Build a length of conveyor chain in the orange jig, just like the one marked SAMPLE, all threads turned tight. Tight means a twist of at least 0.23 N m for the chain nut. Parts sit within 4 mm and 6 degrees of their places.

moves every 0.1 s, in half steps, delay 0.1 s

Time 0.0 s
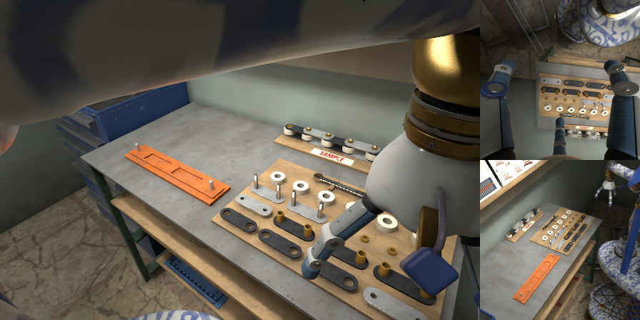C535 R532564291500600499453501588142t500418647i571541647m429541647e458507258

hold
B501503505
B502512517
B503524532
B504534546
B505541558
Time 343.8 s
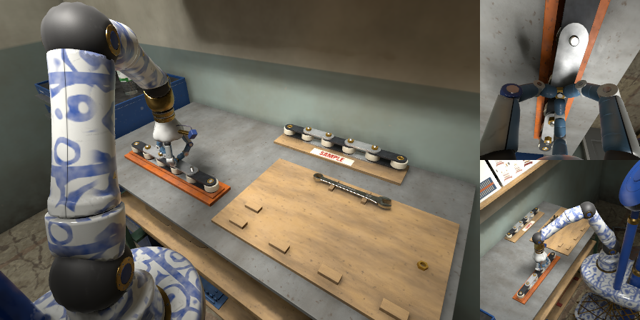C535 R438622425500600500407500464012t500486632i512507632m488507632e441518354

R500500500500606500500
R500500500500606500500
R500500500500604500500
R500500500500604500500e474502502
R500500500500606502500
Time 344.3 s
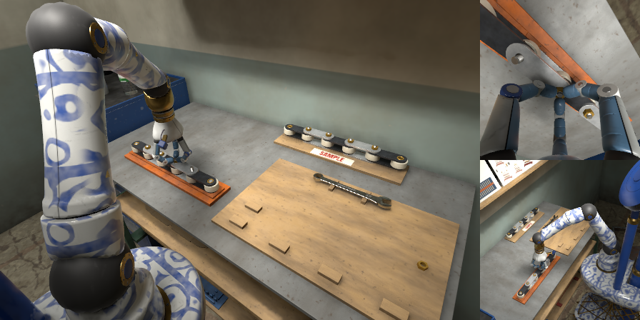C535 R438622425500600500420500560011t500486632i512507632m488506632e435518354

R500500500500606502500
R500500500500604500500
R500500500500604500500
R500500500500606500500
R500500500500606500500
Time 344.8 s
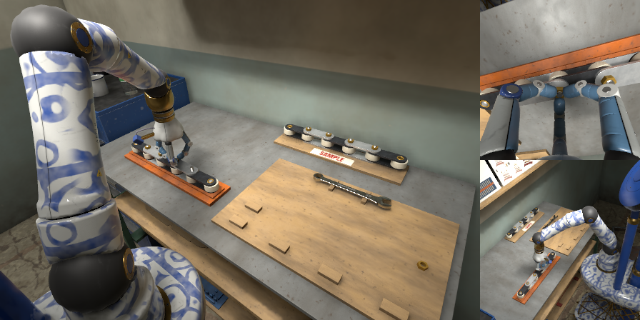C535 R438622425500600500509500600011t500486632i512507632m488506632e430518354

R498500500500606502500e474504502
R498500500500604502500
R498500500500604500500
R498500500500606500500
R498500500500606500500
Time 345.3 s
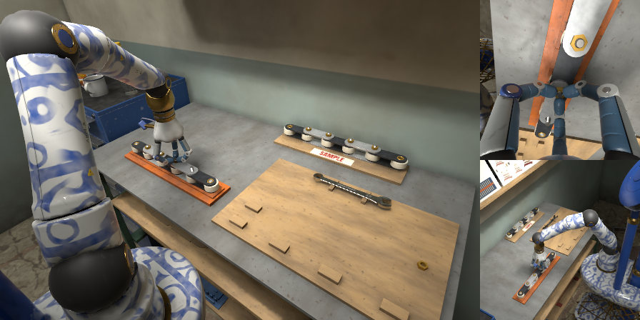C535 R438622425500600500589500545011t500486632i511507632m487506632e424519355

R498500500500604500500
R498500500500604500500i493494495e468508502
R498500500500606500500
R498500500500606500500
R498500500500604500500
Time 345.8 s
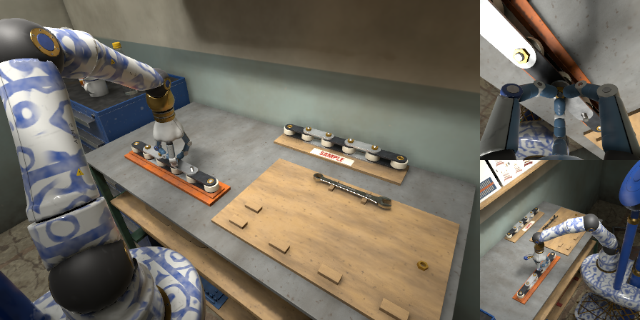C535 R439622425500600500586500448011t500487632i512507632m488507632e416522356

R498500500500604500500
R496500501500606500500
R496500501500606500500e455524508
R496500501500598500500
R496500503500560500500
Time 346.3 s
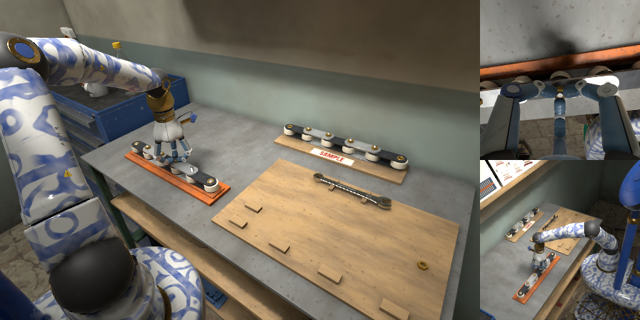C535 R439622424500600500504500400011t500486632i512507633m488507632e407526357

hold
R498500502500502500500
hold
Rt500503498i494495495m505496496
Rt500501499i498498498m502499498
R498500502500496500500t500499500i501500500m499500500
R498500500500492500500t500498500i501501500m499501500
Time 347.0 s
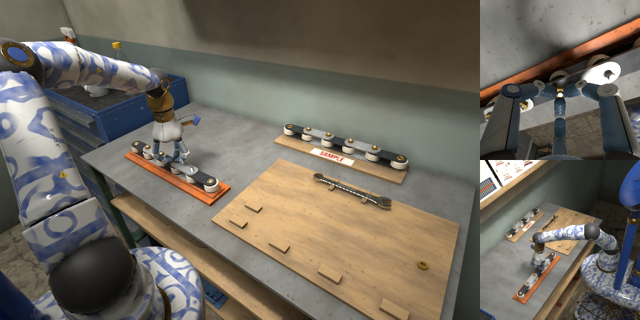C535 R438622425500600500494500400011t500487632i513507633m489507632e406527357

R500500500500488500500t500497500i501501500m497501500
R500502500500472500500t500497500i502501500m497502500
R500502500500452500500t500495500i505502500m495503500
R500500500500426500500i505502500
R500500500500406498500t500497501m497502501
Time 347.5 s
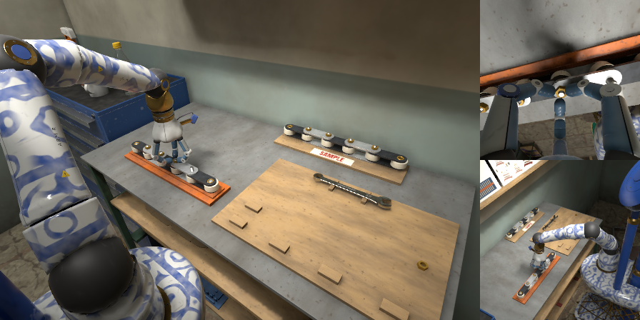C535 R438622425500600500524500403021t500482632i517510633m485509632e410525357

R502498500500398498500i501501500e526486496
R502498500500394500500
R502500500500394500500i499500500
R502500500500396500500
R500500498500396500500
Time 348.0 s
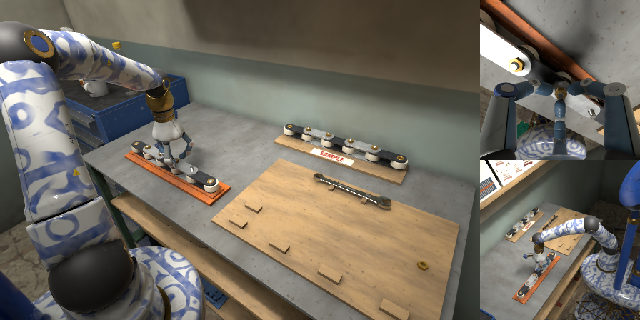C535 R438622425500600500594500467025t500480633i518511633m483510632e418521356

R500500500500396500500
R500500500500396500500e520494497
R500498500500396500500
R502498500500396498500
R502500500500396500500
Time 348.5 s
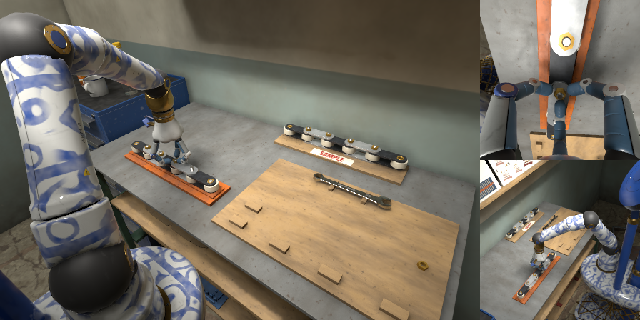C535 R438622425500600500579500562025t500480633i518511633m483510632e424519355

R500500500500394500500
R500500500500394500500
R500500500500396500500
R500500500500396500500
R500500498500396498500
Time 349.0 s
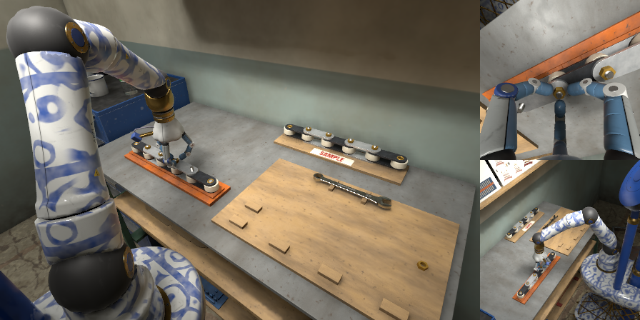C535 R438622425500600500490500599025t500480633i518511633m483510632e431518354

R500500500500396498500e512498500
R500500500500396500500
R500500500498394500500
R502498500500394498500
R500500500500396500500
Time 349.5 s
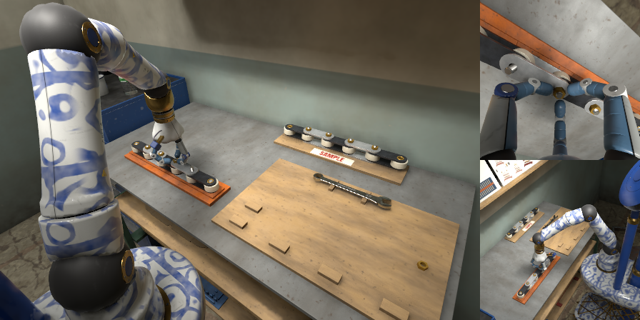C535 R438622425500600500410500544025t500480633i518511633m483510632e436518354

R500500498500396500500
R502500500500396498500
R500500500500396498500
R500500500498396500500e514502500
R500500500498396500500
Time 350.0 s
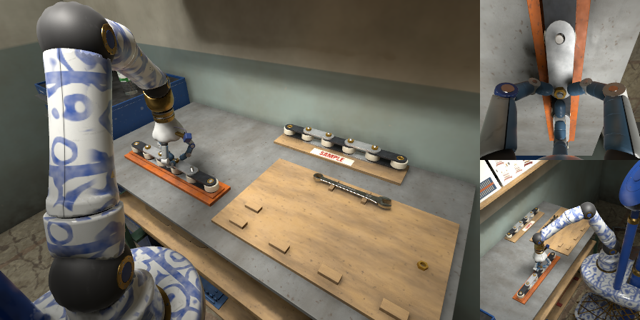C535 R438622425500600500414500448025t500480633i518511633m483510632e441518354

R500500500500394500500
R500500498500394500500
R500500498500402500500
R500500500500440500500
hold
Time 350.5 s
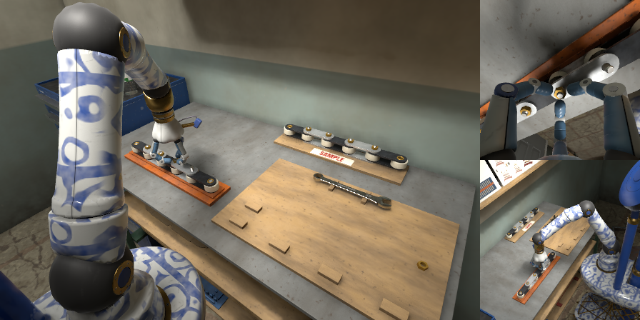C535 R438622425500600500492500400025t500480633i518511633m483510632e446518354

R500500500500498500500
hold
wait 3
R500498498500498500500t500505500i496497500m504498500
R500498498500496500500
R500500500t500505500i495497500m504497500
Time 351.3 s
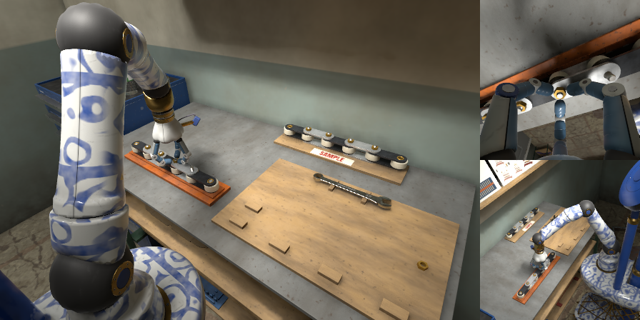C535 R438622424500600500496500400019t500483633i515509633m485509633e446518354

Rt500504500i495497500m504497500e510502500
R500500500500502500500t500499500i495497500m504497500
R500500500500506500500i500500499m502499500
R500500500500524500500t500502498i496498497m503499497
R500500500500546500500t500506497i493496494m506497495
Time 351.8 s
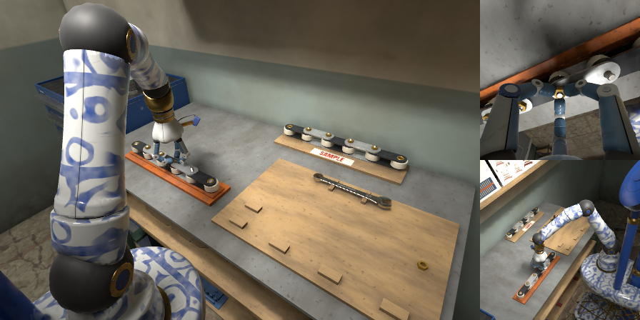C535 R438622425500600500488500401014t500484633i513507633m488507633e447519354

R500500500500572500500t500508496i490495493m509495493
R500500500500594500500
R500500500502602500500
R500500500502602500500
R500498500500602502500
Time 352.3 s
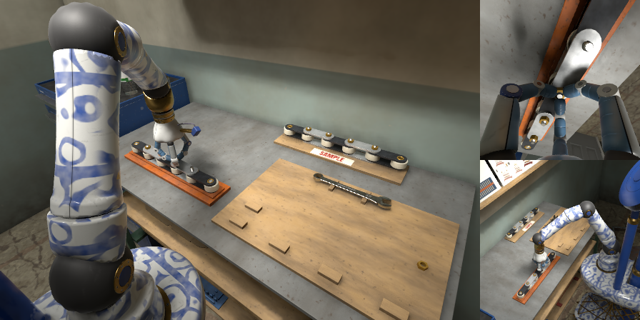C535 R438622425500600500418500443012t500486632i512507632m488507632e443518354

R500498500500604502500
R500500500500604500500
R500500500500604500500e474500502
R500500500500604500500
R498500500500602500500
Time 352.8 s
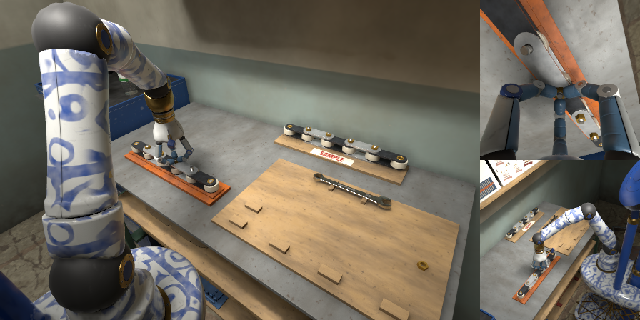C535 R438622425500600500408500539011t500486632i512507632m488507632e437518354

R500498500500602502500
R500498500500604502500
R500500500500604500500
R500500500500602500500
R500500500500602500500
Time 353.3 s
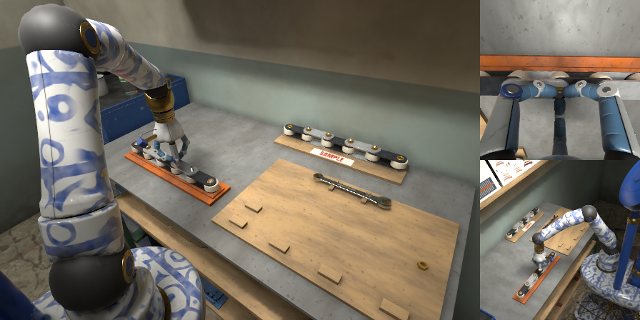C535 R438622425500600500481500598011t500486632i511507632m488507632e433518354

R498500500500604500500e474502501
R498500500500604500500
R498500500500602500500
R500500500500602500500
R498500500502604500500
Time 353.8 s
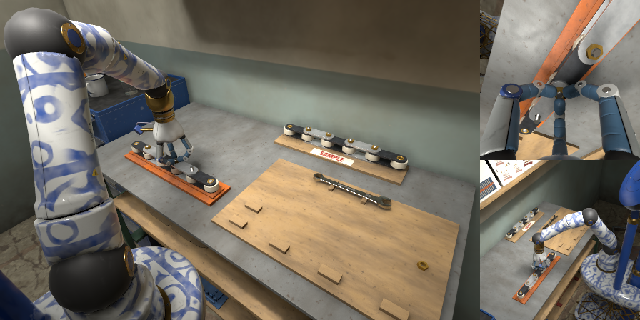C535 R438622425500600499572500569011t500486632i511507632m488507632e427519355

R498500500502604500500
R498500500500602502500e472506501
R498500500500602502500
R498500500500604500500
R498500500500604500500t500505496i493494495m510496494
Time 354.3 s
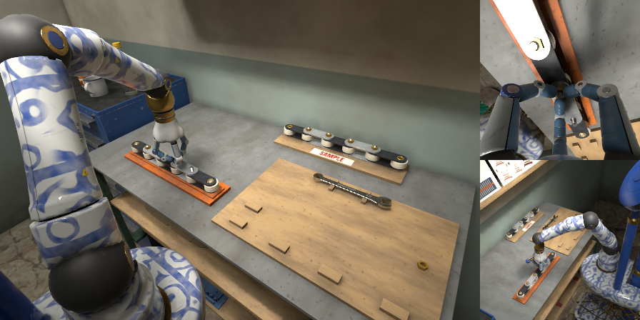C535 R438622425500600500597500477011t500487632i511507632m488507632e420521355

R498500500500602500500
R498500500500602500500
R498500500500602500500
R498500500500604500500e458518505
R496500501500596500500
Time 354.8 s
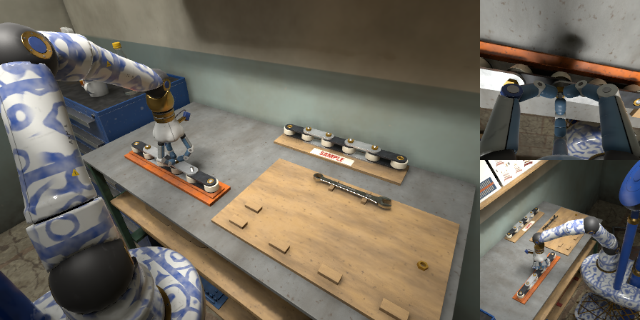C535 R439622425500600500534500406011t500487632i512507633m488508632e412524356

R496500501500558500500
R498500500500520500500
Ri491494493m508496494
hold
Rt500504498i493496495m506497496
Rt500501499i497498498m502499498
R498500500500496500500t500499500i501500500m499500500
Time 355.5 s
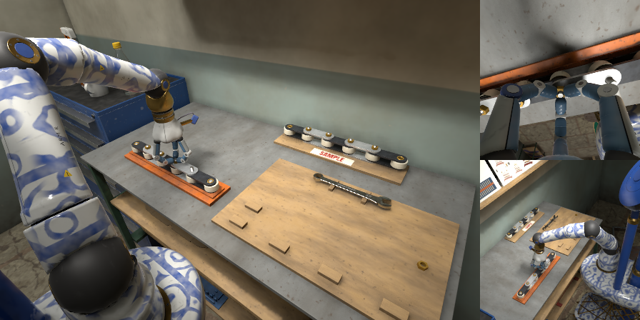C535 R438622425500600500508500400011t500487632i513507633m489508632e409525357

R498500500500494500500t500498500i501501500m499501500
R500500500500488500500t500497500i502501500m497501500
R500502500500472500500t500497500i502501500m497502500
R502502500500452500500t500495500i504502500m495503500
R502500500500430500500i504502500m495502501e516492499
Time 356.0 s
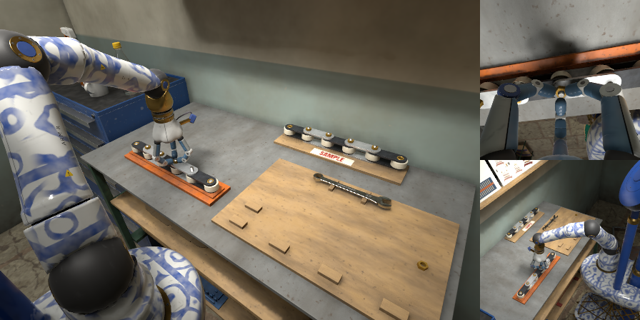C535 R438623425500600500530500405019t500483632i516509633m486509632e411524356

R500498500500412500500t500497501
R500500500500406500500i501501500
R502500500500404498500m499500500
R502498500500404498500i499500499
R500500500500404500500
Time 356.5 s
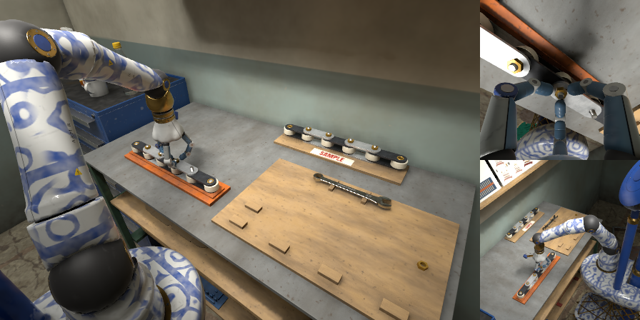C535 R438622425501600500593499463025t500480633i518511633m483510633e418521356

R500500500500404500500
R500500498500404500500
R500498498500404500500
R502498500500410500500
R502500502500444500500
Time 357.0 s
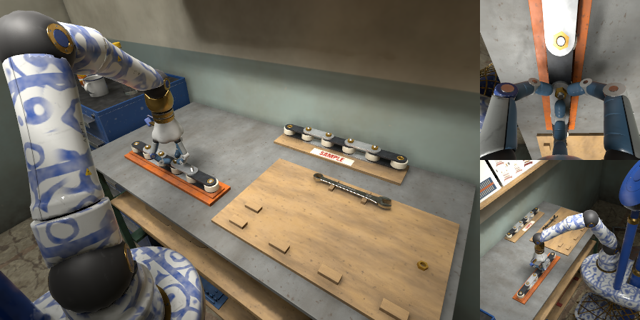C535 R438622424500600500586500551025t500480633i518511632m482510633e425519355

hold
hold
hold
hold
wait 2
R502500498500496500500
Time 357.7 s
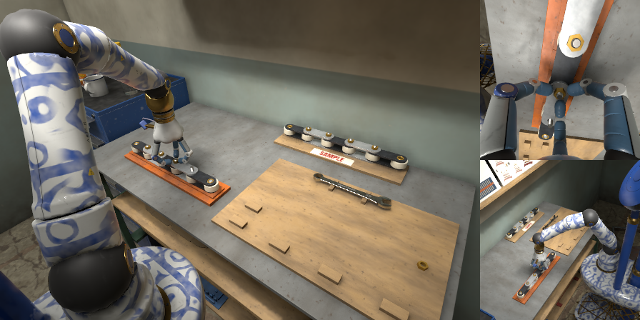C535 R438622425500600500582500557025t500480633i518511632m482510633e425519355

R502502498500492500500
R502502498
hold
hold
Rt500503500i498498500m502498500
Rt500505500i496497500m504497500
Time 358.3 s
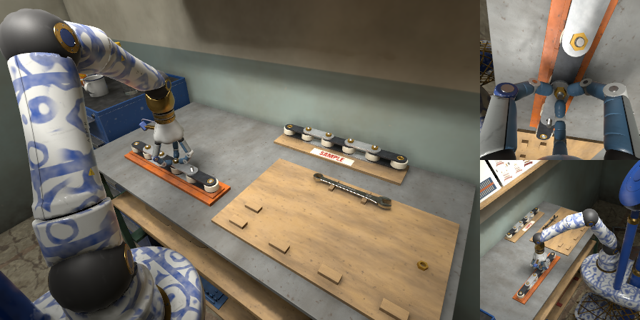C535 R439623424500600500580500560024t500480633i517510632m483510633e426519355

hold
Rt500504500i496498500m505498500
Rt500504500i496498500m505498500
Rt500504500i500500501m505498500
Rt500502498i496497497m504497497
Rt500508493i487492489m513492489
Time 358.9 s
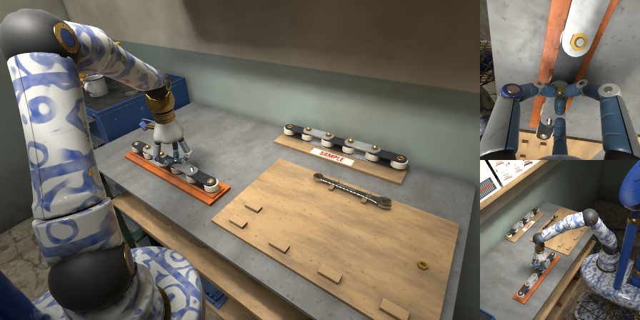C535 R438623424500600500580500560013t500486633i514508633m488507634e426519355

Rt500514488i480488482m519489481
Rt500511492i484491488m515491487
R500498500
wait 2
Ri484491487m515491487
hold
Rt500512491i483491486m516491485
Ri482491486m517490485
Ri482490485
hold
Rt500513490i481490484m518490483
Rm518489483
hold
Rt500514490i480489483m519489483
hold
Rt500514489i479489482m520488481
hold
Rt500515488i479488481m520488480
R500498500500508500500
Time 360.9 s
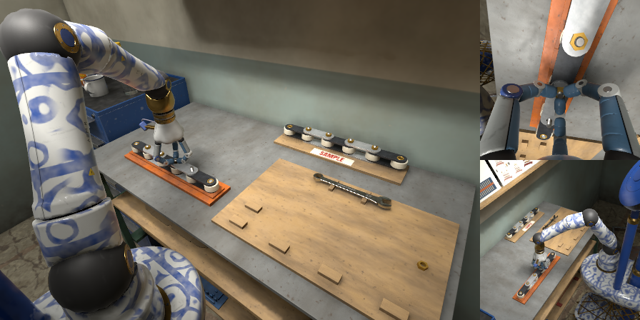C535 R439623424500600500580500560011t500487632i513507632m489506632e426519355

R500498500500520500500e488502500
R500498500500536500500
R500498500500550500500
R500498500500556500500
R500498500500556500500
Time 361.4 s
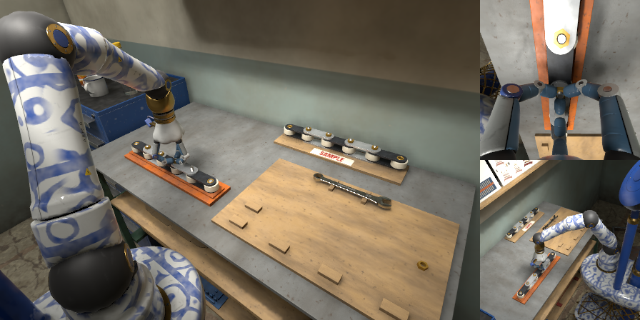C535 R439623424500600500596500527011t500487632i513507632m489506632e423520355

R500498500500550500500
R500496500500542500500
R500496500500536500500
R500498500500534500500
R500498500500536500500
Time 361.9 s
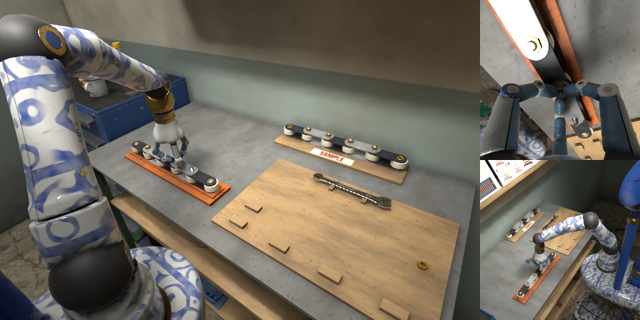C535 R438623424500600500599500487011t500487632i513507632m489507632e420520355

R500496500500536500500
R500496500500536500500
R500498500500536500500i477489480
R500498500500536500500
R500498500500536500500
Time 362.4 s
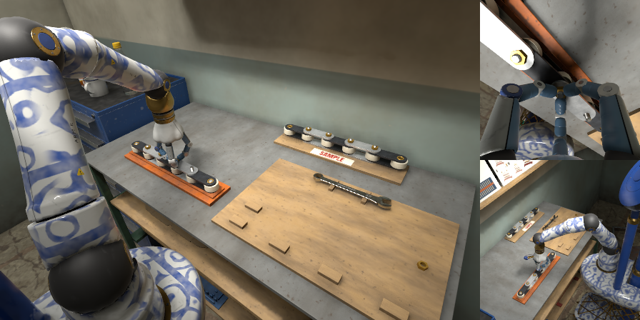C535 R438623424500600500590500456012t500486632i514506632m489508632e418521355

R502498500500528500500
R502498500500514500500
hold
Ri475491479m519485480
hold
R502498500500496500500t500508494i486495491m510491491
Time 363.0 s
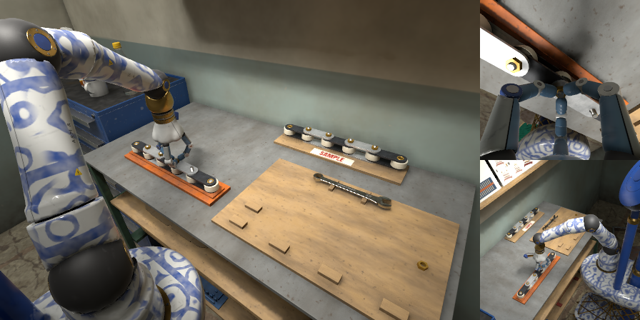C535 R438623424501600500584500445013t500486633i515506633m490508633e417521355

R502498500500486500500t500500499i499500500m501500500
R502498500498472500500t500499500i501500500m499501500e502502502
R500500500498460500500t500498500i502501500m499502500
R500500500500464500500t500498500i503501500m498502500
R502500500500482500500t500497500i503502500m497502500
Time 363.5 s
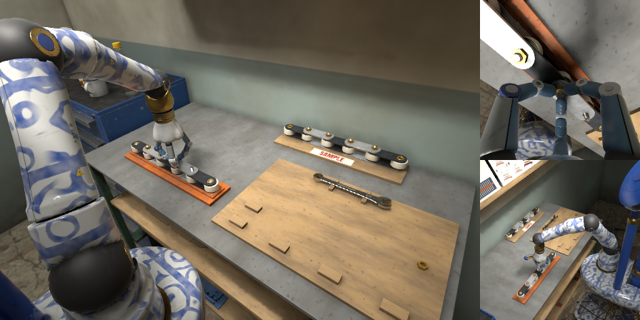C535 R439622424500600500595499469016t500484633i516506633m489509633e418521355

R500500500t500494500i504504500m493503500
Rt500495500i502503500m494502500
Rt500497500i501503500m495501500
hold
Rm499499500
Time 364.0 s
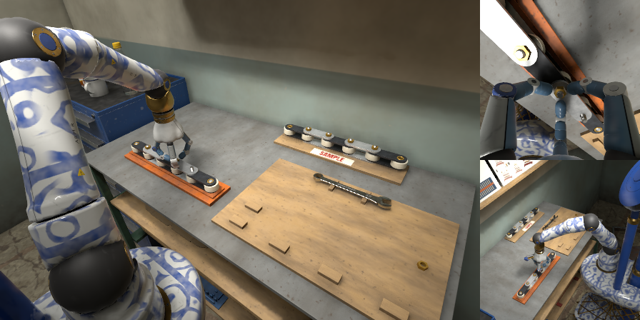C535 R439623424500600500596499471027t500478633i519510633m481511633e418521355

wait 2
R506480497500498502500
R513462492500494502500
R538466473500484500500
R564480458500472500500i499500500
R581490449500466500500
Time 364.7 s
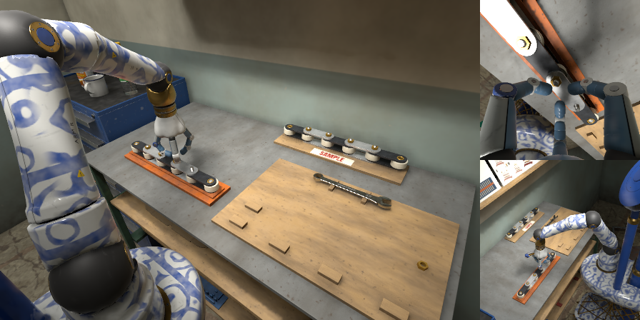C535 R444616420500600500598500480027t500478633i519511633m481511633e424517350

R584496447500464498500
R582500447500464498500
R582500447498464498500
R584500447498464500500
R584500447500464500500
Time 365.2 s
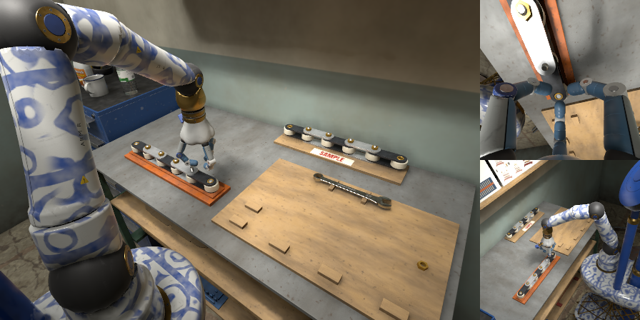C535 R468616406500600500599500515027t500478633i518511633m481511633e435512343

R582500447500464498500
R582500447500464498500
R582500447498464498500
R584498447498464498500e525502502
R582498447500464498500e525504504
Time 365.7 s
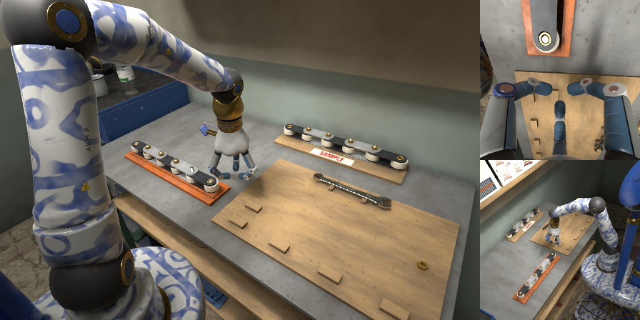C535 R491616392500600500588500547027t500478633i518511633m481511633e443512341

R582500447500464498500
R582500447500462498500
R583500449500462498500
R584498447500464498500
R584498447500464498500
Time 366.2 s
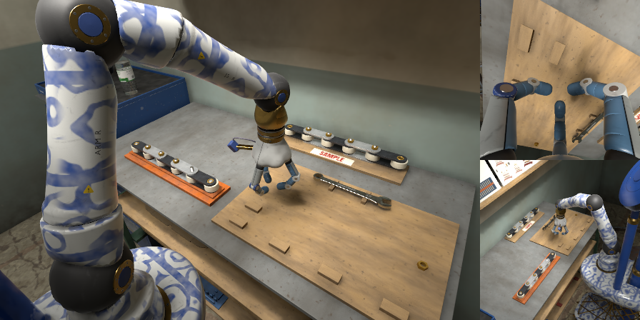C535 R514616378500600500566500575027t500478633i518511633m481511633e454514342

R582500447498464498500
R582500447498464498500
R582498447500464498500
R584498447500464498500
R582500447500464498500
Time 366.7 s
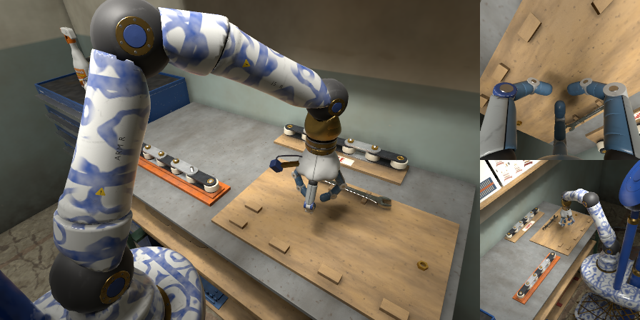C535 R537615364499600500537500593027t500478633i518511633m481511633e468519343

R582500447500462498500
R582500447500462498500
R583502449500464498500e559534492
R583506449500464498500
R581512449500464498500
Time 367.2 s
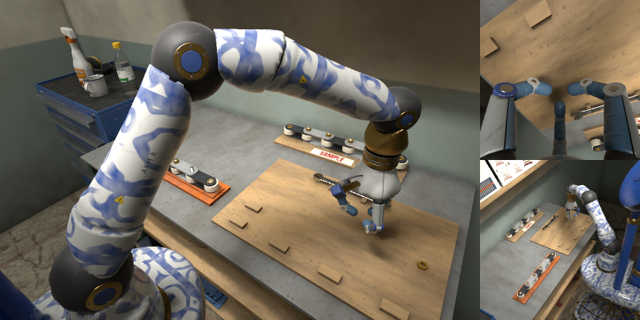C535 R561616350499600500502500600027t500478633i518511633m481511633e486528340

R580518448500464498500
R577526450500464498500
R566536458500466498500
R553544468499472496500
R531542482499482496500
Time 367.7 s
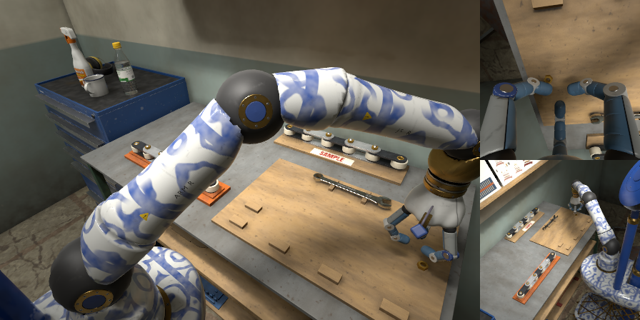C535 R581623337499600500469500595027t500478633i518511633m481511633e503543332

R513532494
R504516499
hold
R498500502500500500500
hold
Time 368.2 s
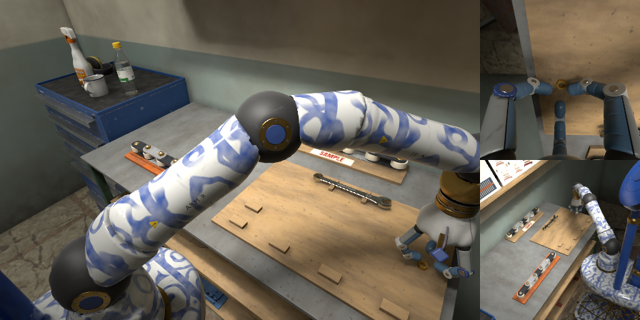C535 R584629335500600500464500593027t500478633i518511633m481511633e505545332

hold
hold
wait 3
R498514498
R495528497500502500500
R497528496
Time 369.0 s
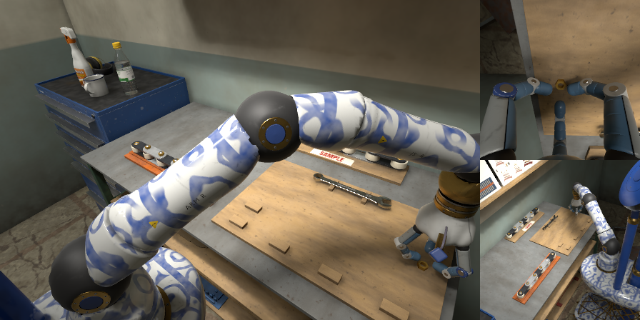C535 R584631335500600500464500593027t500478633i518511633m481511633e505546332

R498520498
hold
R500504500
R500500500
hold
